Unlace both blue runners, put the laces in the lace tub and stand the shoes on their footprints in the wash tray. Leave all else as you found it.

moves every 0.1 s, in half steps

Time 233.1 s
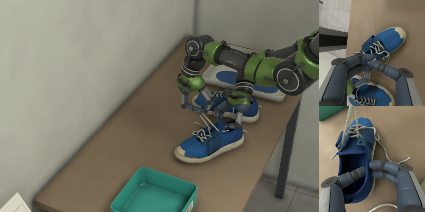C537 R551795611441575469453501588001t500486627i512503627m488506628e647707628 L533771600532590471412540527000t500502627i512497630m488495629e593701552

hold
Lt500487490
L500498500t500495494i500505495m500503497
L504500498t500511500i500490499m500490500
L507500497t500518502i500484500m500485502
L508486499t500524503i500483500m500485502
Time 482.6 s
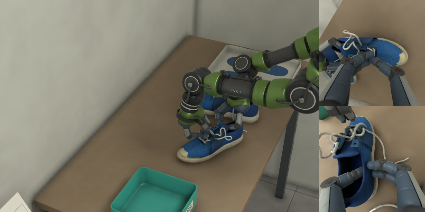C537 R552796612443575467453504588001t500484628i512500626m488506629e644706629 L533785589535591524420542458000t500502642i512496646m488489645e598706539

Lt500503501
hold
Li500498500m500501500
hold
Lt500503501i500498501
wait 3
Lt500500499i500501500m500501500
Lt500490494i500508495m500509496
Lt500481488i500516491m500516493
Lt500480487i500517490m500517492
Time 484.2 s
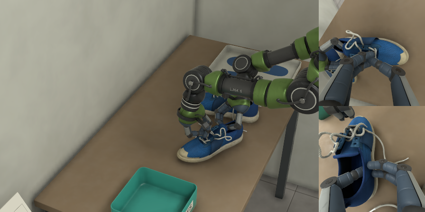C537 R552796612443575466453504588001t500484628i512500626m488506629e644706629 L534783590535591524420542458000t500501639i512496644m488494644e600707538

L528430518t500532505i500473503m500480503
L523444516t500523503i500479502m500483502
L515468509t500511501i500488500m500491501
L506486504
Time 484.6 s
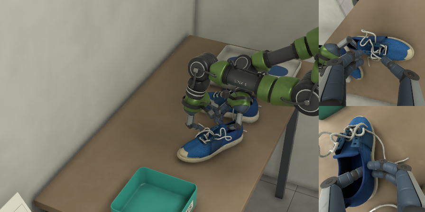C537 R552796612443575467453503588001t500484628i512500626m488506629e644706629 L537774593535590525420543458042t500531644i512471648m488473647e602707537

Lt500500501i500499500
Li500501500
hold
hold
Lt500499500
hold
Lt500498500i500501499
Lt500499500
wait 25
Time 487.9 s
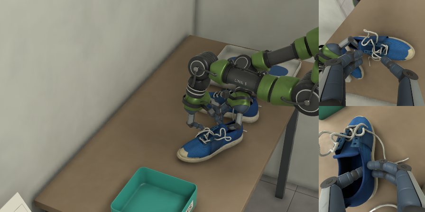C537 R552796612443575467453503588001t500484628i512500625m488506629e644706629 L538773593536590525420543458041t500529645i512472646m488472647e602707537

L496506502496486502500t500495500i500505500m500506500
L493514503492472501500t500489500i500511500m500513500
L491518504488462503500t500489500i500511500
L489520505486458504500t500489500i500511500m500506499
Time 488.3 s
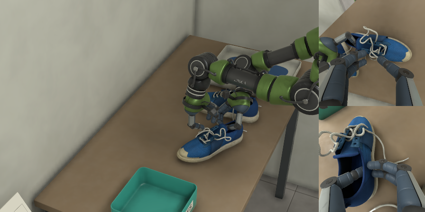C537 R552796612443575467453503588001t500484628i512500625m488506629e644706629 L537775593532591526425541448024t500521645i512480646m488481647e602707538

L489520505485456505500t500495500i500505500m500506499
L489522505484456503500t500498500i500501500m500501500
L488522503486458502500t500495498i500504499m500507499
L489522505488462503500t500499500i500502500m500502500
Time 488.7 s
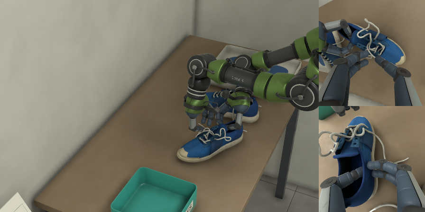C537 R552796612443575467453504588001t500484628i512500625m488506629e644706629 L534779594524594525441534426011t500514645i512485646m488487646e599706541

L495524504490470502500t500494498i500505498m500504498
L498526505493480503500t500501501i500500501m500499500
L503528507t500496499i500503499m500504499
L505530506498494501500t500503501i500498501m500497501
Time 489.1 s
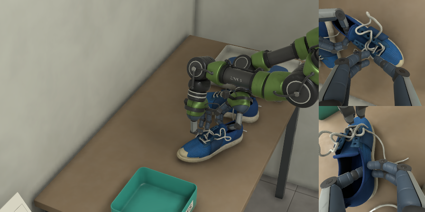C537 R552796612443575467453504588001t500484628i512500625m488506629e644706629 L534783595520595524450530419007t500512644i512488646m488489645e598705543

L505530506t500502501i500499500m500498501
L505530506
Lm500499501
L503512503
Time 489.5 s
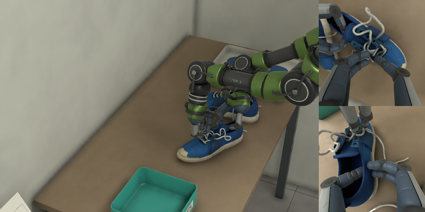C537 R552796612443575467453504588001t500484628i512500625m488506629e644706629 L534787596519595524451530419011t500514645i512487645m488486647e597704545

Li500499501
Li500499502
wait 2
Li500498502
Lt500495500i500503501m500505500
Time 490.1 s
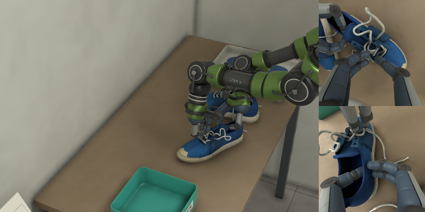C537 R552796612444575466453504588001t500484628i512500626m488506629e643706629 L534787596519595524451531419011t500515645i512488646m488486647e597704545

hold
Lt500495500i500504501m500506500
Lt500495500i500499500m500506500
Lt500495500m500506500
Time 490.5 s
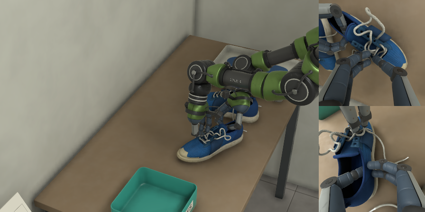C537 R552796612444575466453504588001t500484628i512500626m488506629e643706629 L535786596520595524451531419002t500509646i512489647m488492647e596704545

Lt500495500i500498500m500506500
Lt500495500m500506500
Lt500498500m500502499
Lt500489494i500507498m500509495
